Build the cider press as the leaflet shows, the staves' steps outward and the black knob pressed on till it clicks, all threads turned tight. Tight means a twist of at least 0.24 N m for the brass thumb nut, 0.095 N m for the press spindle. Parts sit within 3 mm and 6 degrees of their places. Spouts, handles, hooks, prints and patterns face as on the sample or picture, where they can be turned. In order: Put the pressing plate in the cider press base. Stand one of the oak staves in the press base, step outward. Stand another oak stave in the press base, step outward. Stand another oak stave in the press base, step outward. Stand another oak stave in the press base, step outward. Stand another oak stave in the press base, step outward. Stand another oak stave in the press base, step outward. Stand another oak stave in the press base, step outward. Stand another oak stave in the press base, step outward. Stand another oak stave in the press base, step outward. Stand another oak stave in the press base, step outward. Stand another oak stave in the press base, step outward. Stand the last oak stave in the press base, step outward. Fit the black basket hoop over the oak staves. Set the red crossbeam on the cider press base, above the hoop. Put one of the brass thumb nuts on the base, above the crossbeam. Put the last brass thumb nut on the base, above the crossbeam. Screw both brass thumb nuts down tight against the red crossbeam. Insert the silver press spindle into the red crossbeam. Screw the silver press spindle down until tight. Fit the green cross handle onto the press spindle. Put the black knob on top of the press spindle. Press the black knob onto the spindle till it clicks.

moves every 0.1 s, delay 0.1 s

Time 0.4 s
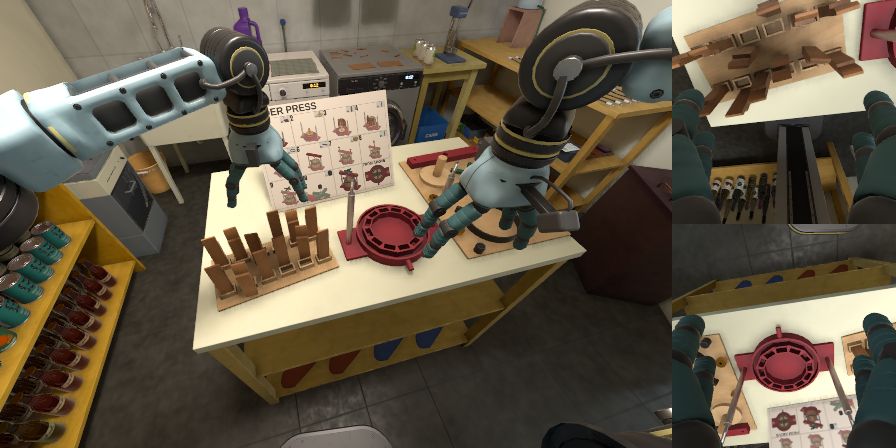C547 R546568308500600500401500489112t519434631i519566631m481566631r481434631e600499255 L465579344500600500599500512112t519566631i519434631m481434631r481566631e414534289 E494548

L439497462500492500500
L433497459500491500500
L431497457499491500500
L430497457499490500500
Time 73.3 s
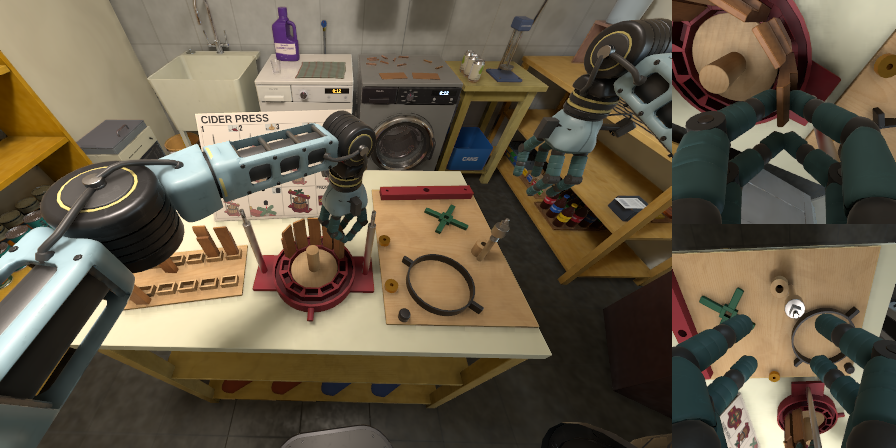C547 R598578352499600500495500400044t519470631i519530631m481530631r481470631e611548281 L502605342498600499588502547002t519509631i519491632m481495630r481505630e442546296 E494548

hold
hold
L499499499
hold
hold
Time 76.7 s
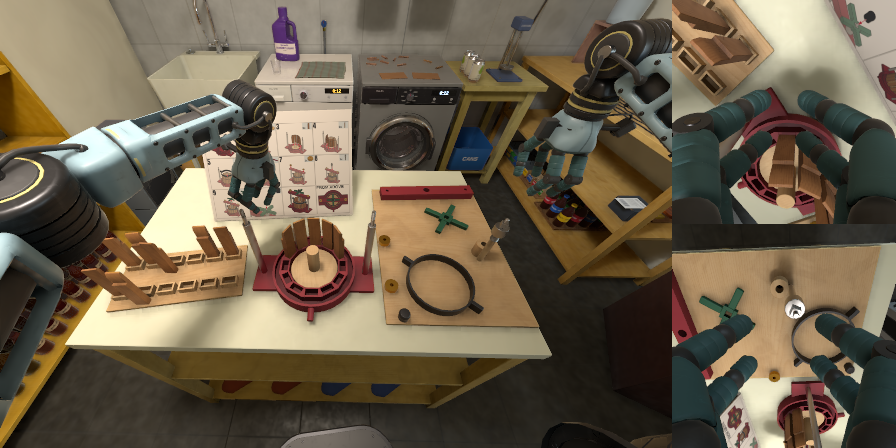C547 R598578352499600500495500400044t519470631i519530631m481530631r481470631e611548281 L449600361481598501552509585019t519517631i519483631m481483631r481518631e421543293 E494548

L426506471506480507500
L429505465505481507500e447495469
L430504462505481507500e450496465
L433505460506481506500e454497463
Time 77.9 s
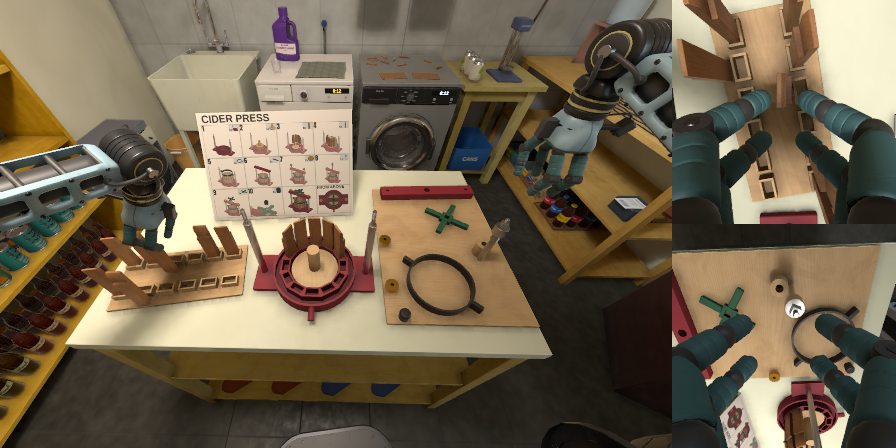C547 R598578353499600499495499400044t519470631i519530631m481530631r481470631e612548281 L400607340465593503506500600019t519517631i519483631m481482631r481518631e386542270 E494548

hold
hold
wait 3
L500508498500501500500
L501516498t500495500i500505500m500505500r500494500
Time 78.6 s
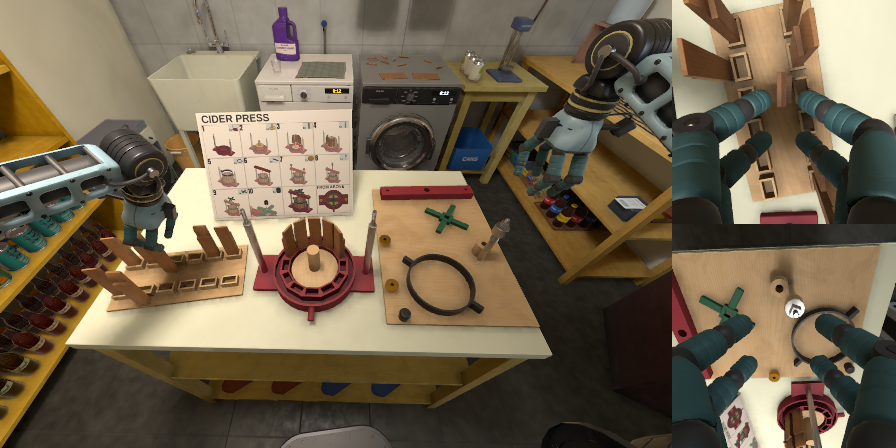C547 R598578353499600500495500400044t519470631i519530631m481530631r481470631e612548281 L400607340465593503506500600019t519517631i519483631m481482631r481518631e386542270 E494548

L500523498
L500522499500501500500t500495500i500505500m500505500r500494500
L499515499t500495500i500505500m500505500r500494500
L500508498t500495500i500505500m500505500r500494500
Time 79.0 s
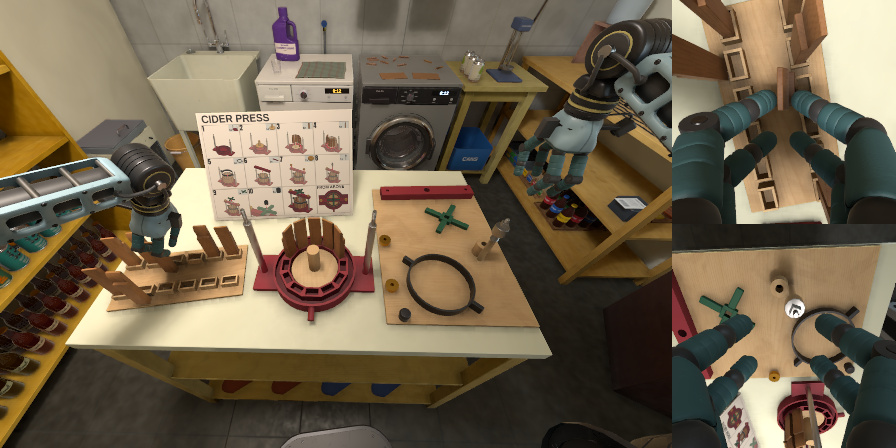C547 R598578353499600500495500400044t519470631i519530631m481530631r481470631e612548281 L400614340464593503507500600009t519512631i519488631m481487631r481512631e386544271 E494548

L500502498500500500500t500495500i500505500m500505500r500494500
Lt500501500i500500499m500505500r500495500
Li500500499m500505500
Lt500493497i500511495m500508496r500491496
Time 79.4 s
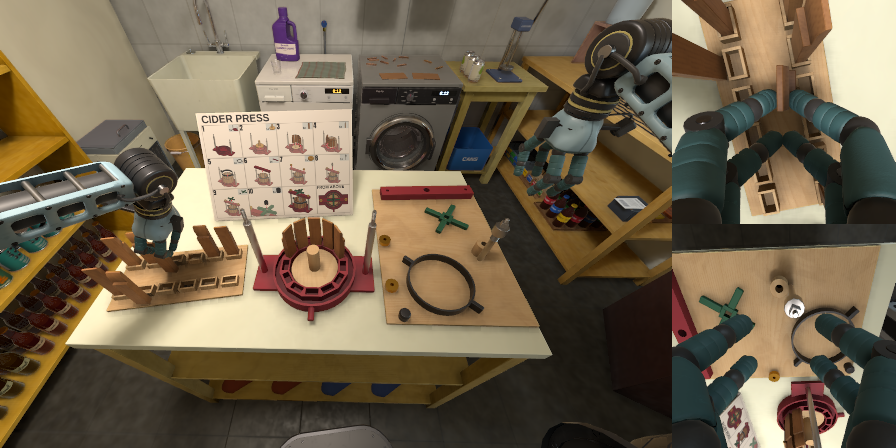C547 R598578353499600500495500400044t519470631i519530631m481530631r481470631e612548281 L400615339464593503508500600006t519511632i519488632m481492631r481506632e386545271 E494548

Lt500486494i500520491m500516491r500483490
L499498499t500482491i500525487m500522486r500477485
L499488499
L502477498500501500500
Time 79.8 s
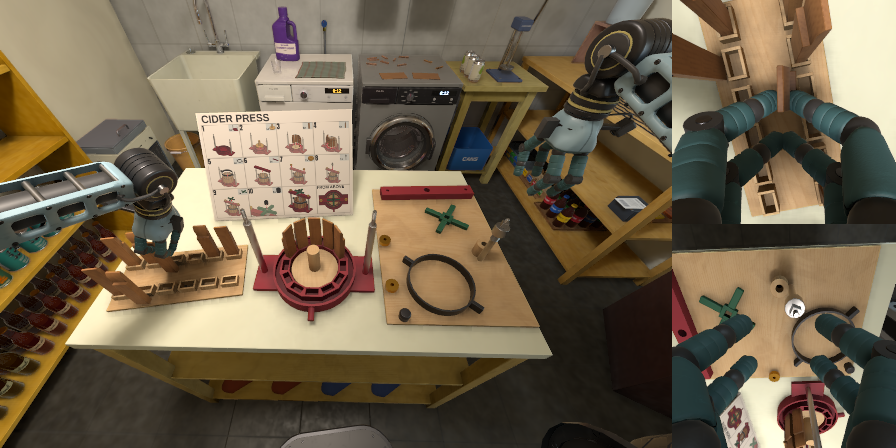C547 R598578353499600500495499400044t519470631i519530631m481530631r481470631e612548281 L400615339464593502508500600002t519509631i519490631m481494630r481504631e387545271 E494548

L517471491499507499500t500484492
L535472483498515497500
L553479475497523496500
L564487470497528495500e501490499
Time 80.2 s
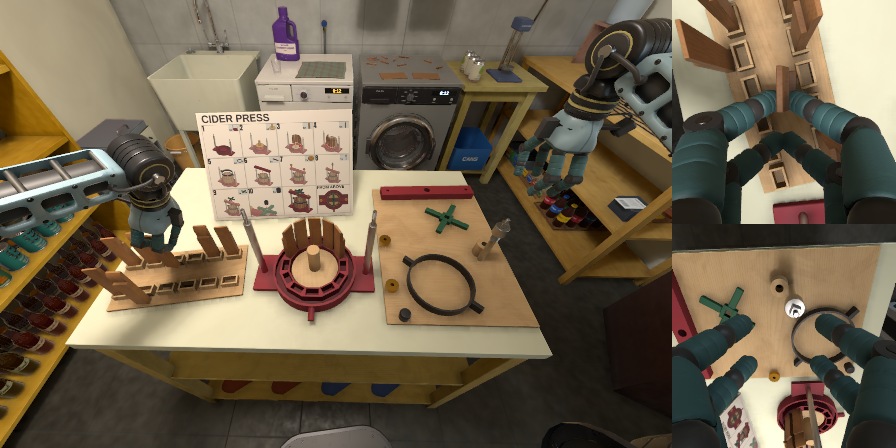C547 R598578352499600499495499400044t519470631i519530631m481530631r481470631e612548281 L407607337466594505517501599002t519509630i519490631m481494630r481504630e386543269 E494548

L569493467497530496500
L571496466498531496500
L571496466498531496500
L572496467498532496500
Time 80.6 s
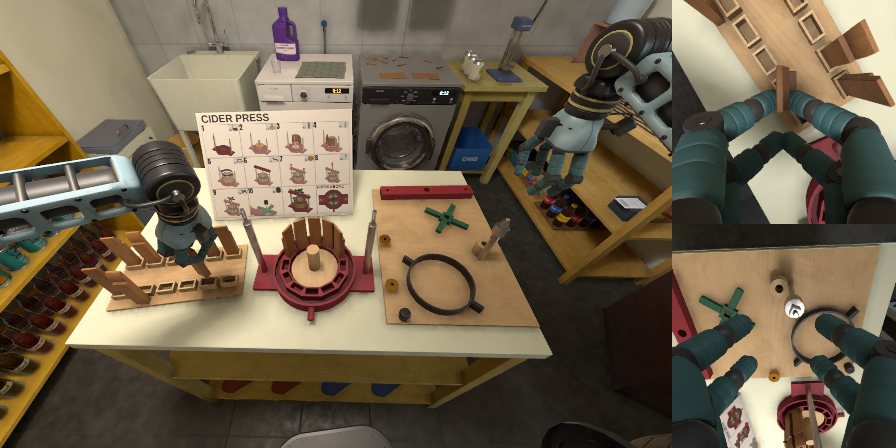C547 R598577353499600499495499400044t519470631i519530631m481530631r481470631e612548281 L429604327473595513549502587002t519508630i519490631m481494630r481504630e386539270 E494548

L573496469499532497500
L574497471500533498500
L575497475501533499500
L576496481501533499500e541492532
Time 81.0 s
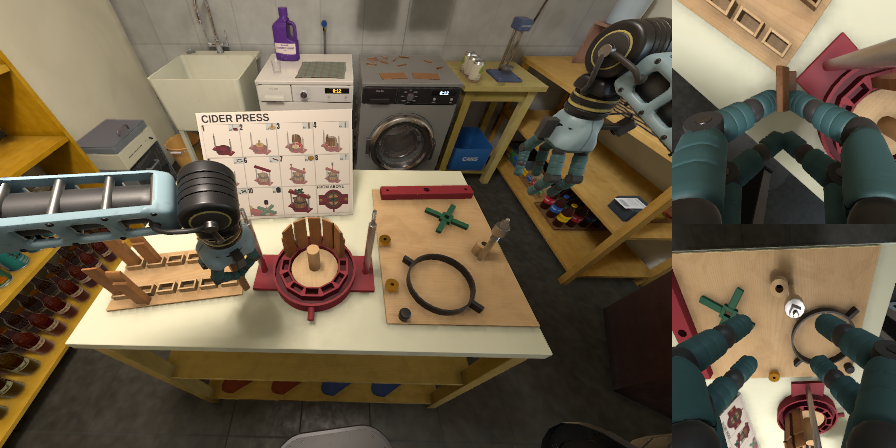C547 R598577353499600500495500400044t519470631i519530631m481530631r481470631e612548281 L453602318481596521576501564002t519508630i519490631m481494630r481504630e392538276 E494548

L577496490502533500500
L576496500503533500500
L573497515504531501500
L568497529504528501500
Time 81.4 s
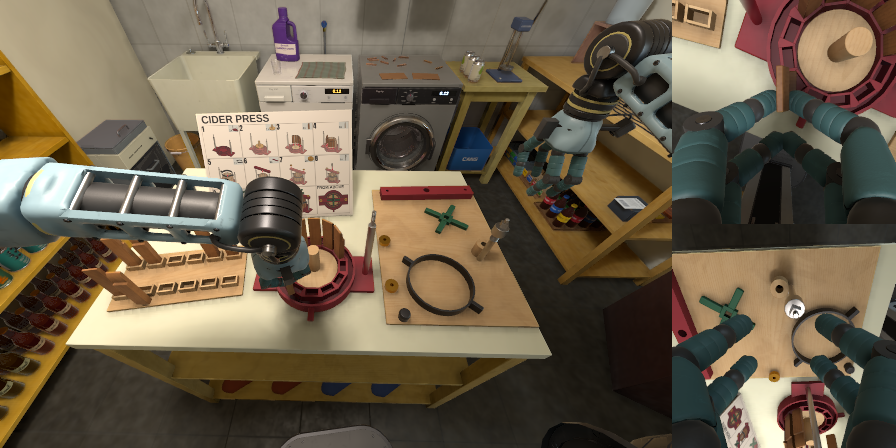C547 R598578353499600500495500400044t519470631i519530631m481530631r481470631e611548281 L478602315489595528595501533002t519508630i519490631m481494630r481504630e407536286 E494548

L562497540504525501500
L555499543504522501500
L540506534503517500500
L524514521503511500500
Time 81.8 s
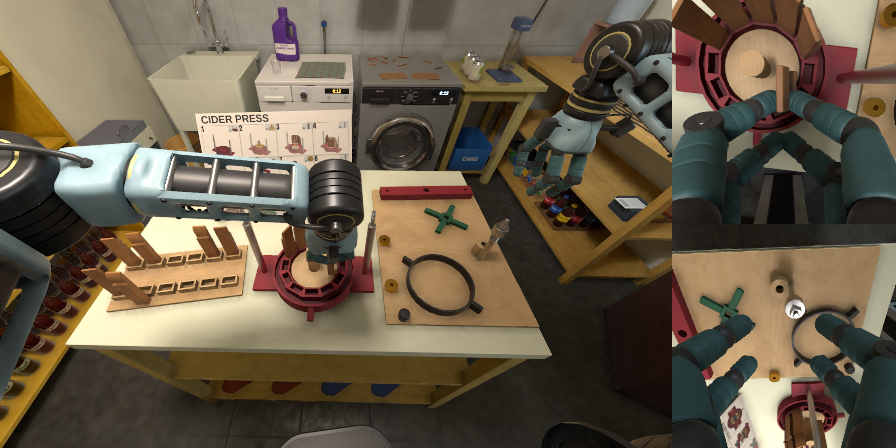C547 R598578353499600500495500400044t519470631i519530631m481530631r481470631e611548281 L498601328495594534600503506002t519508630i519490631m481494630r481504630e424537293 E494548

L510514509
hold
hold
hold
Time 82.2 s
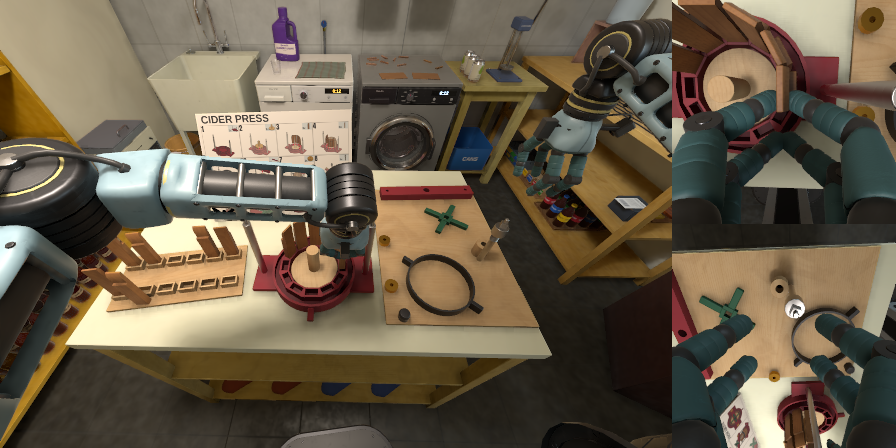C547 R598578352499600500495500400044t519470631i519530631m481530631r481470631e611548281 L502605332498594535600503499002t519508630i519490631m481494630r481504630e430540295 E494548

hold
L500500499
L500502498501500499500
L500503497
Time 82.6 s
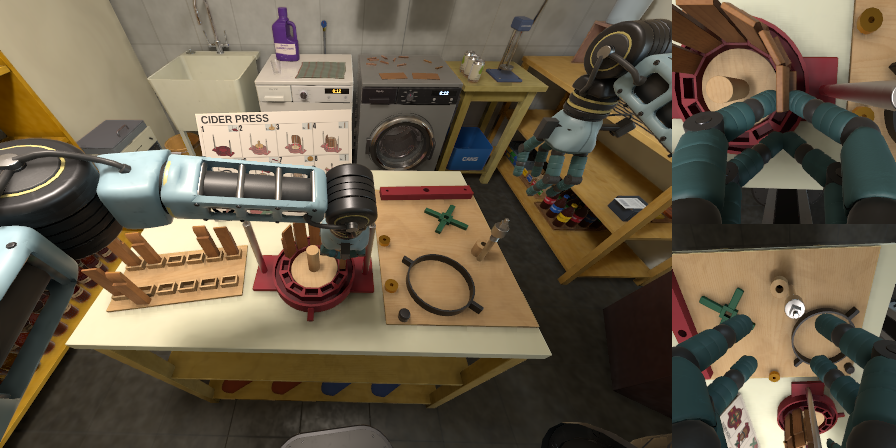C547 R598578353499600500495500400044t519470631i519530631m481530631r481470631e611548281 L502605332498593536600503499002t519508630i519490631m481494630r481504630e430540295 E494548

L500505497501501499500
L499505497
L499505498
L499504499
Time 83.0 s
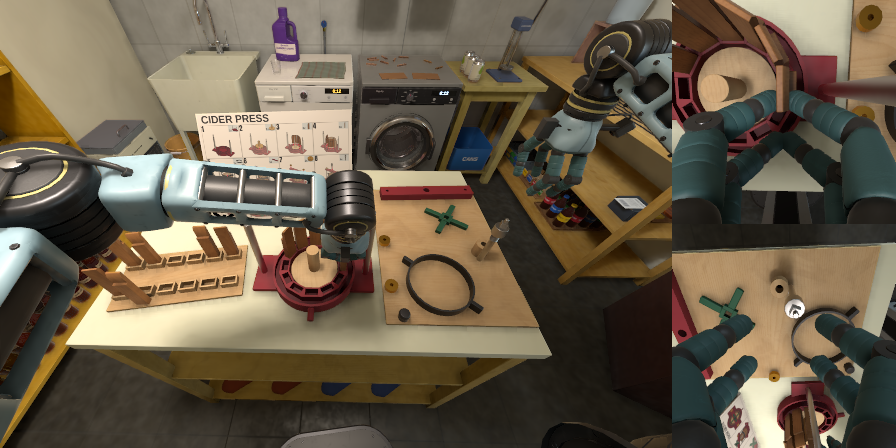C547 R598578353499600500495500400044t519470631i519530631m481530631r481470631e611548281 L502607331499593536600502498002t519508630i519490631m481494630r481504630e429541295 E494548

L499503499
hold
hold
hold
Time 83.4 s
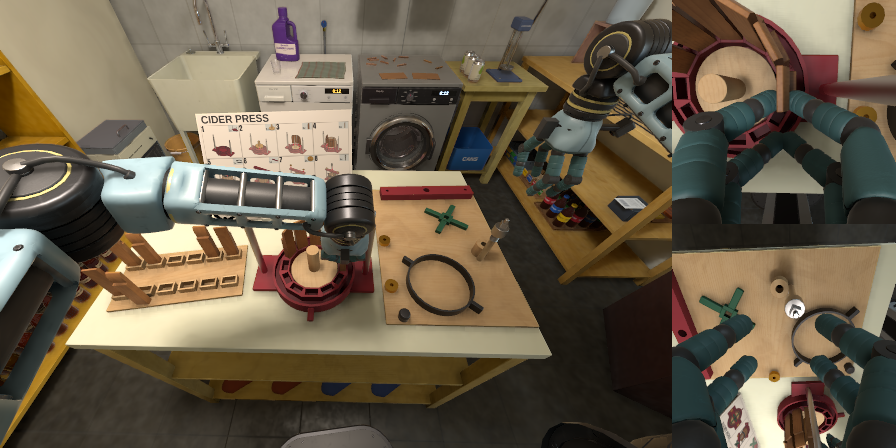C547 R598578353499600500495500400044t519470631i519530631m481530631r481470631e611548281 L502608331499593536600502498002t519508630i519490631m481494630r481504630e429541295 E494548

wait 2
L499504499
L499509499
L499512499
L499512498
L499508498
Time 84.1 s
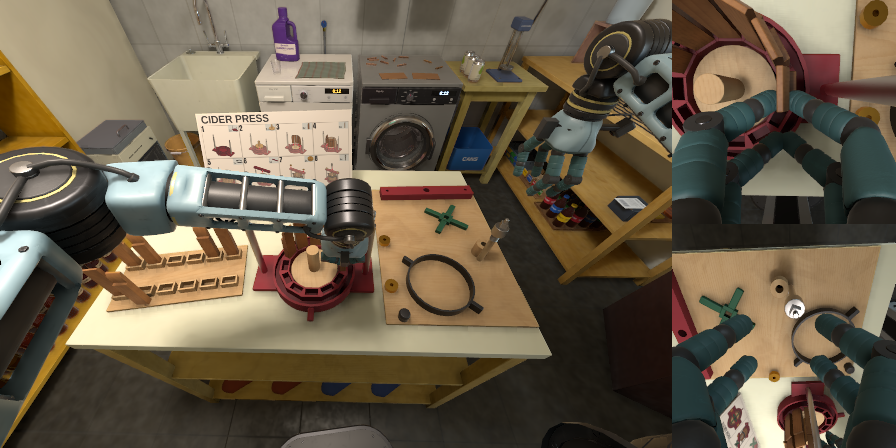C547 R598578353499600500495500400044t519470631i519530631m481530631r481470631e611548281 L502610331499593536600502498002t519508630i519490631m481494630r481504630e430542295 E494548

Lt500488495i500519491m500516491r500484491
L500501499t500496498i500507497m500506497r500494497
Lt500501500i500499500m500499500r500501500
Lt500503500i500497500m500497500r500503500
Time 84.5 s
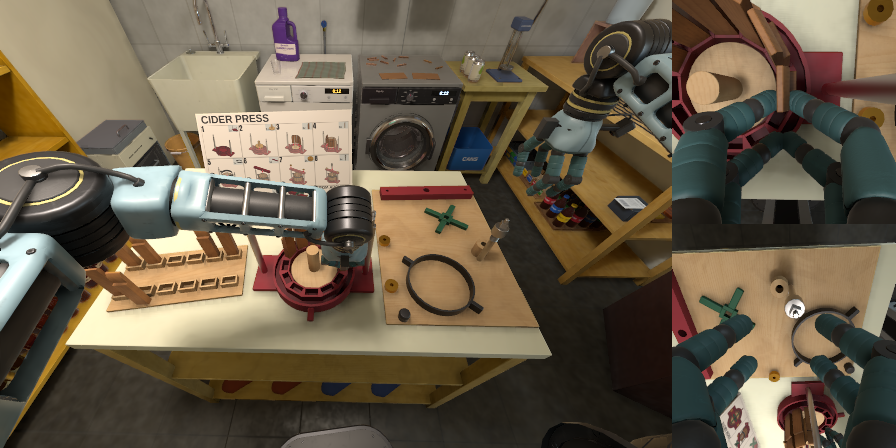C547 R598578353499600500495500400044t519470631i519530631m481530631r481470631e611548281 L502613331499593537600502498003t519509631i519490631m481494630r481505631e430543295 E494548

L499500499t500505500i500495500m500495500r500505500
hold
Lt500502500i500498500m500496500r500506500
Lt500501500m500496500r500505500
